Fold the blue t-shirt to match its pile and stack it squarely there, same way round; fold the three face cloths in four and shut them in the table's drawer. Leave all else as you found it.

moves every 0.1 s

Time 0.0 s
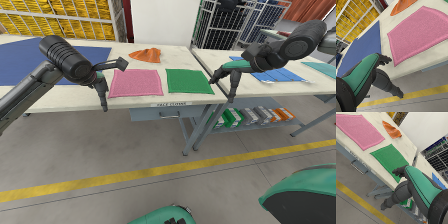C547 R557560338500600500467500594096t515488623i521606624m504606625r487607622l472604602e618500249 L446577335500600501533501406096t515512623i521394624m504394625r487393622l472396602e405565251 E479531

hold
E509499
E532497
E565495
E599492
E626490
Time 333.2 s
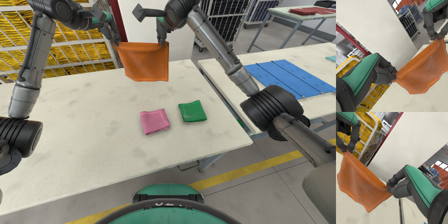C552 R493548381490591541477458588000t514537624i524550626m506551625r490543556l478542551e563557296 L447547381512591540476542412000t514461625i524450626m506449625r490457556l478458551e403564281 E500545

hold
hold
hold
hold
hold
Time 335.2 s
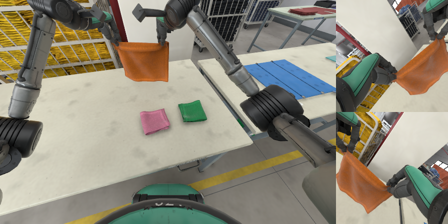C552 R493548381490591541477458588000t514537624i524550626m506551625r490543556l478542551e563557296 L447547381512591540476542412000t514461625i524450626m506449625r490457556l478458551e403564281 E500545

hold
hold
hold
hold
hold
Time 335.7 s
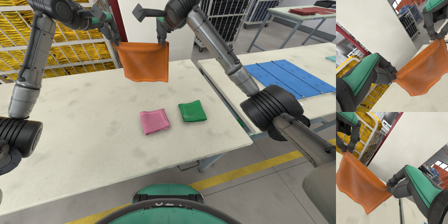C552 R493548381490591541477458588000t514537624i524550626m506551625r490543556l478542551e563557296 L447547381512591540476542412000t514461625i524450626m506449625r490457556l478458551e403564281 E500545

hold
hold
hold
hold
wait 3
B499501501
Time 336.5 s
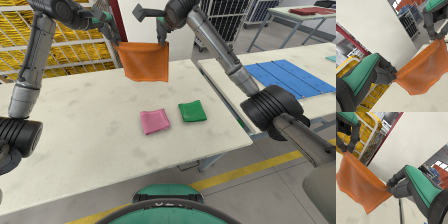C552 R493548381490591541477458588000t514537624i524550626m506551625r490543556l478542551e563557296 L447547381512591540476542412000t514461625i524450626m506449625r490457556l478458551e403564281 E500545

B494505504
B488512509
B481518514
B476524519
B470528523
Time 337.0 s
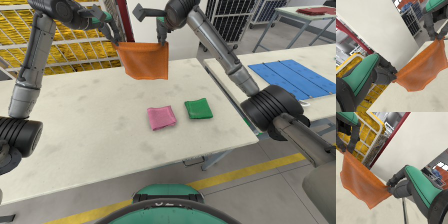C552 R493548381489591541477458588000t514537624i524550626m506551625r490543556l478542551e563557295 L447547381512591540476542412000t514461625i524450626m506449625r490457556l478458551e402564281 E500545

B466532526
B463535528
B461537530
B459538531
B459537531
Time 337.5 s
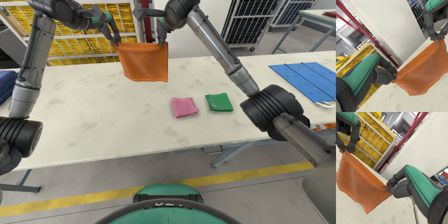C552 R493548381490591541477458588000t514537624i524550626m506551625r490543556l478542551e564557295 L447547381512591540476542412000t514461625i524450626m506449625r490457556l478458551e403564281 E500545

B461536530
B463534528
L500501501500500501500 B467532526
L500501501 B471527522
B477522518
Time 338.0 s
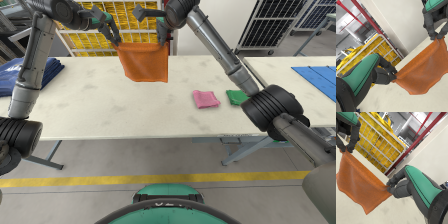C552 R494548381490591541477458588000t514537624i524550626m506551625r490543556l478542551e564557296 L447547381512591541476542413000t514461625i524450626m506450625r490457556l478458551e403564281 E500545

B482517514
B489511509
hold
hold
hold
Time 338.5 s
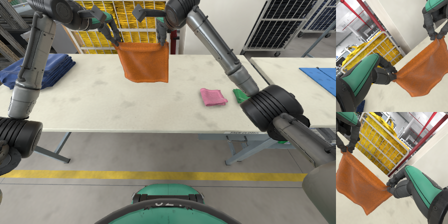C552 R493548381490591541477458588000t514537624i524550626m506551625r490543556l478542551e564557296 L447547381512591541476542413000t514461625i524450626m506450625r490457556l478458551e403564281 E500545

hold
hold
hold
R500499499 L500499499
hold
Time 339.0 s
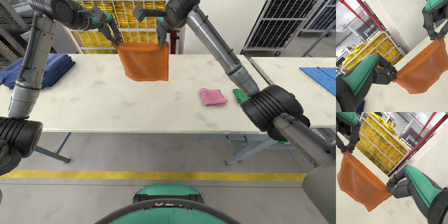C552 R493548381490591541477458588000t514537624i524550626m506551625r490543556l478542551e564557296 L447547381512591541476542413000t514461625i524450626m506450625r490457556l478458551e403564281 E500545

hold
hold
R500501500
hold
hold
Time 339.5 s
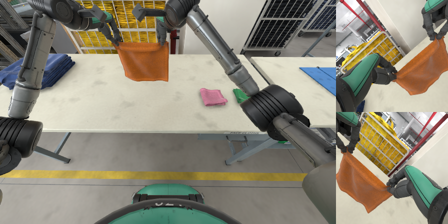C552 R493548381490591541477458588000t514537624i524550626m506551625r490543556l478542551e563557296 L447546381512591541476542413000t514461625i524450626m506450625r490457556l478458551e403564281 E500545

hold
hold
R500502503 L499502504
R500504507500500500500 L499504507
R500507511 L500508512
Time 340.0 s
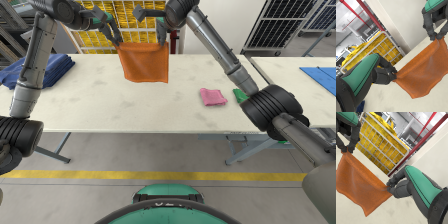C552 R493548382490591541477458588000t514537624i524550626m506551625r490543556l478542551e563556296 L447547382512591541476542413000t514461625i524450626m506450625r490457556l478458551e403564281 E500545

R500510515 L500511515
R500514517 L500514518
R499518518 L500516518
R499521515 L501520516
R499523512 L501522512
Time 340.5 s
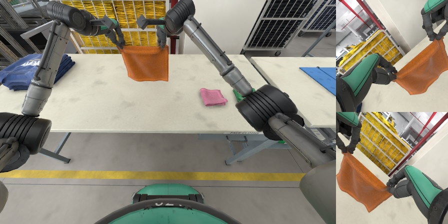C552 R493555390490591541477458588000t514537624i524550626m506551625r490543556l478542551e560557296 L447554390512591540476542412000t514461625i524450626m506450625r490457556l478458551e407565283 E500545

R500524506 L500524506
R500524500 L500524500
R500524492 L500524493
R500522488499500500500 L500522487499500500500
R500520485 L500520484
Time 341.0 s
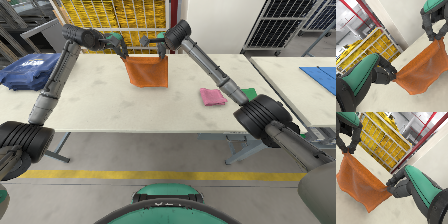C552 R493568389490591540477458588000t514537624i524550626m506551625r490543556l478542551e561564293 L447567389511591540476541412000t514461625i524450625m506450625r490457556l478458551e406570279 E500545

R501519484498500499500 L500519484498500501500
R501519483497500499500 L500519484497500501500
R500519483496500499500e508508494 L500518483496500501500
R500518483496500499500 L500517482496500501500
R500516482496500498500 L500516481496500501500
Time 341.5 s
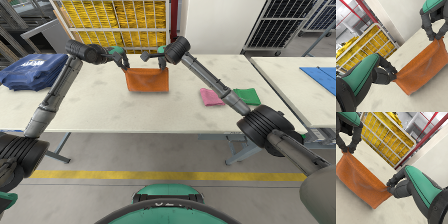C552 R493577380491593536477463590000t514537624i524550626m506551625r490543556l478542551e565569289 L447576381510593536475537410000t514461625i524450625m506450625r490457556l478458551e402575272 E500545

R500517481495500498500 L500517481495500501500
R500517482495500499500 L500517482495500501500
R500518483495500499500 L500517482495501501500
R500518483495500499500 L500517482495501501500
R500518482495500498500 L500518483495500501500
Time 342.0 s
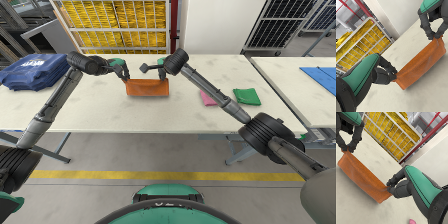C552 R493587371493596528476471593000t514537624i524550626m506551625r490543556l478542551e567574286 L447585371508596528474529408000t514461625i524450626m506450625r490457556l478458551e399577266 E500545

R500517482495500498500 L500518483495500502500
R500518483494500498500 L500518483495500502500
R500518483494500499500 L500517482494500502500
R501518483494500499500 L500517482494500501500
R501517483494500498500 L500517482494500501500
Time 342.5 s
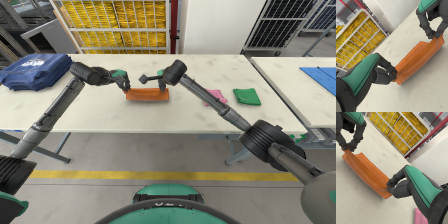C552 R493596361495598519475481595000t514537624i524550626m506551625r490543556l478542551e568578283 L447595362505598519474520406000t514461625i524450626m506450625r490457556l478458551e396579261 E500545

R500516482494500498500 L500517482494500502500
R499516482494500498500 L500516482493500502500
R500516481493500498500e503503497 L500516482493500502500
R500515482493500498500 L500515481493500502500
R500514483493500498500 L500514482493500502500
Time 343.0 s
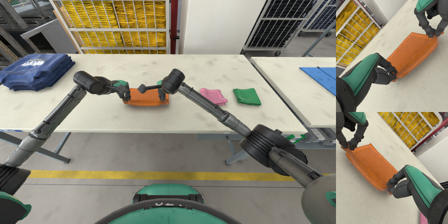C552 R492605352498600508475492597000t514537624i524550626m506551625r490543556l478542551e569580280 L447603352502600508473508404000t514461625i524450626m506449625r490457556l478458551e394579257 E500545

R500511485494500498500 L500511484494500501500
R500508488496500499500 L500508489496500501500
R500506492497500499500 L500506492497500501500
R501504495 L500503496
L500501498499500500500
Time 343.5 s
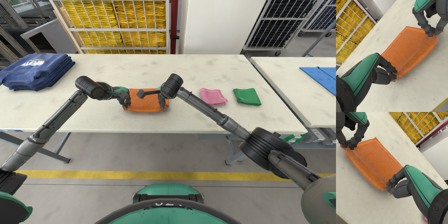C552 R492609346500600501475500597000t514537625i524550626m506550625r490543556l478542551e569582279 L447608347500600501473501404000t514461625i524450626m506449625r490457556l478458551e393580255 E500545

hold
hold
R500497502499500500500 L500496502
R500493505 L500493505499501501500
R500489508498499500500 L500490508498501501500
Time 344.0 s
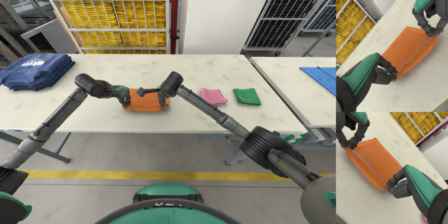C552 R492607347500600499475501597000t514537625i524550626m506550625r490543556l478542551e569581280 L447606348500600499473499404000t514461625i524450626m506449625r490457556l478458551e394579256 E500545

R500487511497499500500 L500489511497500501500
R500487515496500499500 L500487515496500501500
R500487518496500499500 L499487519496500501500
R500489521496500499500 L500489522496500501500
R500492522496500499500 L500492523496500501500
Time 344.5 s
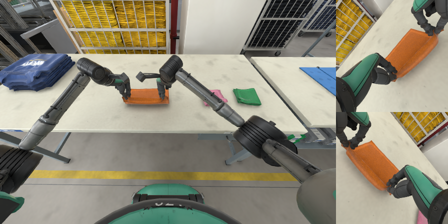C552 R492601356502600492475508596000t514537625i524550626m506550625r490543556l478542551e564576285 L447600356498600493473492404000t514461625i524450626m506449625r490457556l478458551e399577266 E500545

R500497523496500499500 L500496523496500501500
R500500524496500499500 L500500523496500501500
R500503524497500499500 L499503523497500502500
R500505523497500499500 L499505523497500502500
R500508522497500499500 L500508522497500501500
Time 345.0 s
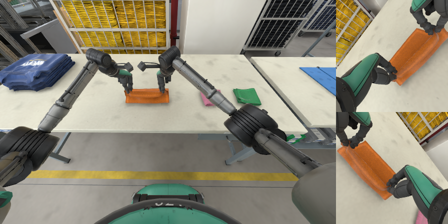C552 R493603368504599485475515596000t514537625i524550626m506550625r490543556l478542551e555569291 L447601368496599485473485405000t514461625i524450626m506449625r490457556l478458551e407574277 E500545

R500511521496500499500 L500511521496500501500
R500514519497500499500 L500514519497500501500
R500515517498500499500 L500515517498500501500
R500516514499500500500e488487505 L500515513499500501500
R500514511499500500500e491486505 L499513510499500501500
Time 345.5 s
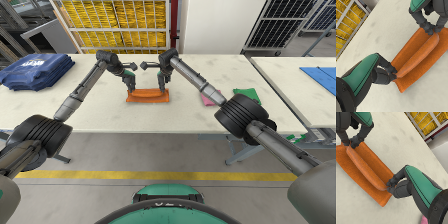C552 R493610376505598480475521595000t514537625i524550626m506550625r490543556l478542551e547562294 L447609377494598480473479406000t514461625i524450626m506449625r490457556l478458551e415571285 E500545

R501511508e494489504 L500511506
R500509505e495494502 L500509503
Re498498501 L500504502500500500500
hold
hold
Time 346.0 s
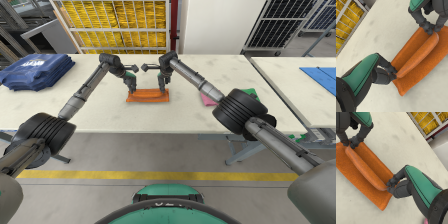C552 R493613378505598480475521595000t514537625i524550626m506550625r490543556l478542551e544559295 L447612378494598480473479406000t514461625i524450626m506449625r490457556l478458551e418570286 E500545

R501500500
hold
hold
hold
R501500501
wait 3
R500499501501500500500t504530487i496486494m499489493r499500501l500500501 L499500501501500500500t504469485i496514494m499513492r500500501l500500501
R501499502502500500500t502511495i500503500m500503498r500499502l501498502 L499500502502500499500t502488494i499499499m500498497r500502503l501502502
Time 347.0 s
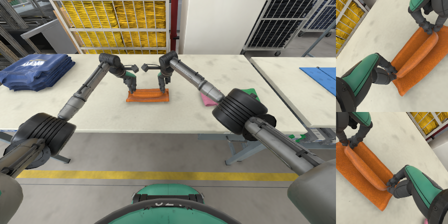C552 R493613379505598480475520595000t514537625i524550626m506550625r490543556l478542551e544559295 L447612378494598480473479406000t514461625i524450626m506449625r490457556l478458551e417570286 E500545

R501499503502500500500t501489500i501516501m500515500r500498505l501497507e504497502 L500499503503500499500t501512499i500484501m501481500r500502506l501502505
R501500504502500500500t501481500i501523500m500519500r500497508l501498507e504496503 L500499504t501521499i501477500m501477500r500502509l501502507
R500499504502500501500t500477501i500522499m500522501l500499506e503497502 L500499504502500499500t500525500i500480499m501478501l500501506
R499500503502500501500t500487500i499515498m500513500r500499505 L500500504502500499500t500514500i499487499m500490500
R499499504503500501500t500496499i499506499m500506500 L500499503503500499500t500504500l500500502
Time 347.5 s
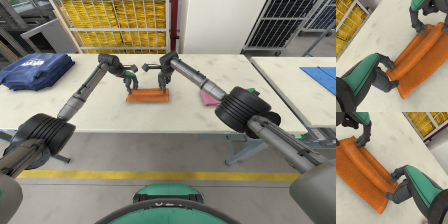C552 R493613381504599484475517595042t515518624i524574626m506575625r490540565l478539559e546557296 L447612380496599484473483405042t515482624i524426625m506424625r490460565l478461559e417571285 E500545

R500499503503500501500t500501500i500501500 L501500503503500500500i500498500m500501500
R500499503 L500499504503500500500
R500499504502500500500 L500499504502500499500
R500500504503500500500 L500499504502500499500
R500500504503500501500 L500500503503500499500
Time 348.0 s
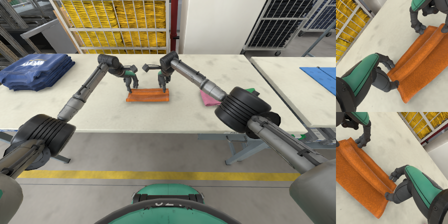C552 R493613383503599488475512596042t515518624i524575626m506576625r490540566l478539559e546558296 L447611383497599488473488404042t515482624i524424625m506425625r490460566l478461560e417571285 E500545

R501500503502500501500 L500500503
R501499503502501501500 L500500503502500500500
R500499502 L501499502502500500500
R500500501501500500500 L500500500
hold
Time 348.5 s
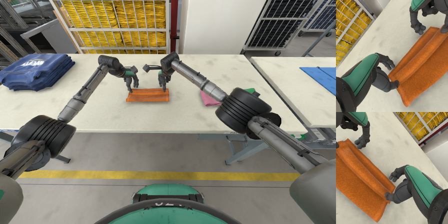C552 R493613384502600491475509597042t515518624i524575626m506576625r490540566l478539559e547558295 L447612384497600492473491404042t515482624i524424625m506425625r490460566l478461560e417572285 E500545

hold
L500499500
hold
L501499500
hold
L501499500
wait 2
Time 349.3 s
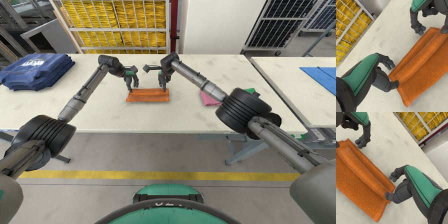C552 R493613384502600491475509596042t515518624i524575626m506576625r490540566l478539559e547558295 L447611384497600492473491404042t515482624i524424625m506425625r490460566l478461560e417571285 E500545

hold
R500501498503500501500 L500502498503499499500
R500502496506500501500 L500503496506499498500
R501504497506500501500 L500504498506500498500
R500503500505500502500 L500503501505500498500
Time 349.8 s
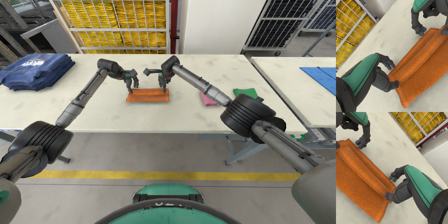C552 R493614384501600498475502597042t515518624i524575626m506576625r490540566l478539559e551562294 L447612384500600499473499404042t515482624i524424625m506425625r490460566l478461560e415574282 E500545

R500502505 L500503506
R500502509 L500502509
R499500511 L500500510
R500500510 L500500510
R500499510 L501499510
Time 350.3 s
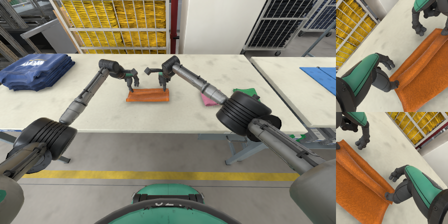C552 R493615388500600499475501597042t515518624i524575626m506576625r490540566l478539559e548560295 L447613388501600500474500404042t515482624i524424625m506425625r490460566l478461560e417573284 E500545

R500500510 L500499510
R499499510e485485503 L500499510
R499499510e482483503 L500499510
R499499511e474481500 L500499510
R500500509 L500500510
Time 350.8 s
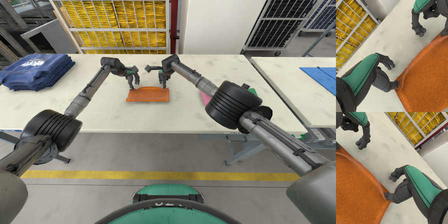C552 R493615394500600499475501597042t515518624i524575626m506576625r490540566l478539559e538553296 L447613394501600500474500404042t515482624i524424625m506425625r490460566l478461560e422569288 E500545

R500499506e470482496 L500499511
Re477486496 L500498510
L500499506
hold
hold
R500500499
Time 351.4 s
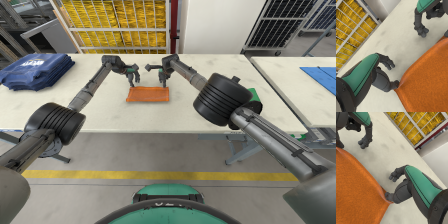C552 R493614395500600500475500597042t515518624i524575626m506576625r490540566l478539559e529547295 L447613397501600500474500404042t515482624i524424625m506425625r490460566l478461560e425566291 E500545

L500499500
hold
hold
hold
hold
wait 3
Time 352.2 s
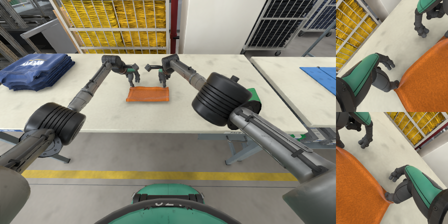C552 R493614395500600500475500597042t515518624i524575626m506576625r490540566l478539559e528546294 L447613397501600500474500404042t515482624i524424625m506425625r490460566l478461560e425566291 E500545

R500497503503500501500e517510505 L500499500502500500500
R500498503505500501500e538523506 L500499501504500499500
R502499502508500502500 L500498503506500499500
R502498504510500503500 L500498505508501498500
R502488508513500503500 L499489509510502497500
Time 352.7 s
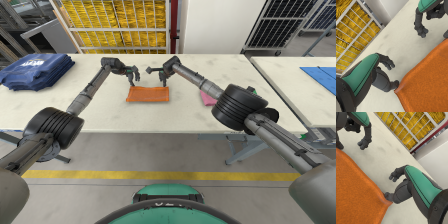C552 R493613397497599512475488596042t515518624i524575626m506576625r490540566l478539559e543555296 L447612399503599510473510404042t515482624i524424625m506425625r490460566l478461560e423568289 E500545

R503482509513500504500 L497484509511503497500
R506474506511500503500 L496476506508507498500
R511470501507500502500 L494472501505511498500
R515472493 L492473494502514499500
R518478486 L492480487499515500500
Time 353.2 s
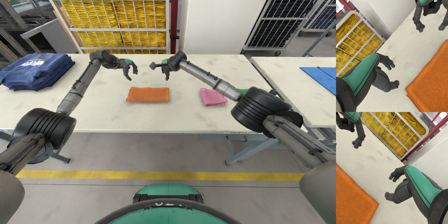C552 R498600398494596526476474593042t515518624i524575626m506576625r490540566l478539559e558557296 L445600400508598519458520412042t515482624i524424625m506425625r490460566l478461560e419567288 E500545

R520482481 L492486483498516501500
R521484479 L492490482498516501500
R523487478 L492494482498516501500
R524489476 L492496482497515501500
R526490475 L492498482497515501500
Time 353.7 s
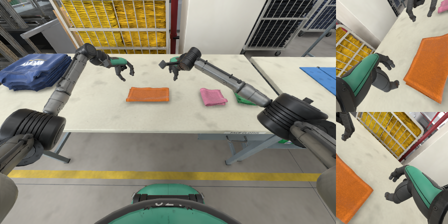C552 R509593386494596526476473593042t515518624i524575626m506576625r490540566l478539559e576560291 L441596391510599512435516426042t515482624i524424625m506425625r490460566l478461560e413566287 E500545

R526491473 L493498481497515501500
R527491472 L493498481497515502500
R527492472 L494497481498514502500
R527493472 L495498481498514502500
R527495471 L495499481498514502500e492495497
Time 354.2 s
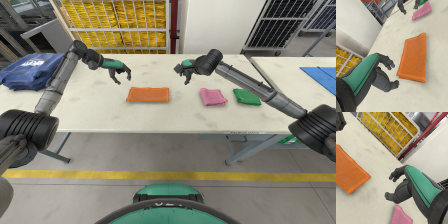C552 R522589372494596526476474593042t515518624i524575626m506576625r490540566l478539559e593560282 L438595381509599506417511445042t515482624i524424625m506425625r490460566l478461560e410565286 E500545

R526495470 L495499482498513503500
R526496470 L495499482498513503500
R526498469 L496500482498513502500
R526498469 L497500482499513502500
R524498469 L497500483499513502500
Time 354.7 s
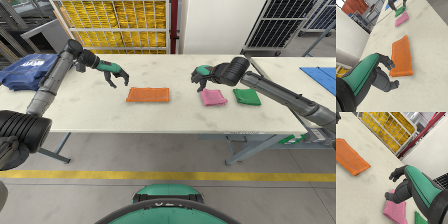C552 R535587356494596525476474593042t515518624i524575626m506576625r490540566l478539559e609558268 L435596372505600503406506465042t515482624i524424625m506425625r490460566l478461560e407564284 E500545

R524498469 L497501483499512502500
R524499468 L497502484499512502500
R524499468500500500500 L497504483499512502500
R523499468 L498504484499512502500
R521499468 L498504484499511501500
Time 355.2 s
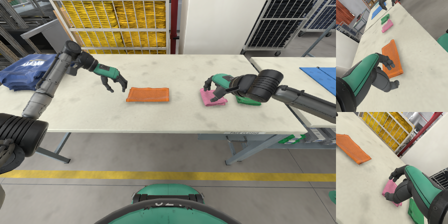C552 R547587339493596526476473593042t515518624i524575626m506576625r490540566l478539559e621549251 L434597364502600501401502486042t515482624i524424625m506425625r490460566l478461560e405564282 E500545

R519499470 L498504486499509501500
R517500474 L498504488499508501500
R513500480 L500503491500506501500
R509500486 L500502494500505501500
R504500493
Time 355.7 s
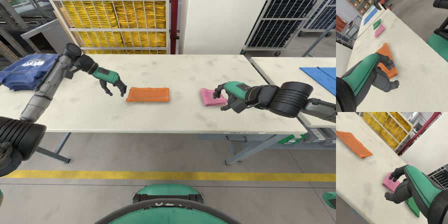C552 R554587328493597525476474593042t515518624i524575626m506576625r490540566l478539559e626537237 L433599359500600500400500498042t515482624i524424625m506425625r490460566l478461560e403565281 E500545

hold
R500500500
hold
B501499500
B506496500
L501500500 B514490500
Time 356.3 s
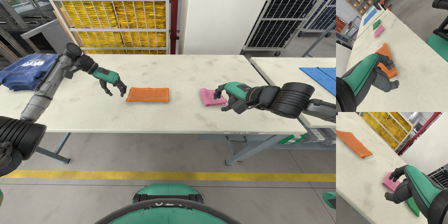C552 R554587328493597525476474593042t515518624i524575626m506576625r490540566l478539559e627537237 L433599359500600500400500498042t515482624i524424625m506425625r490460566l478461560e404565281 E500545

B523484500
B530479500
B533478500
B532479500
B526483500
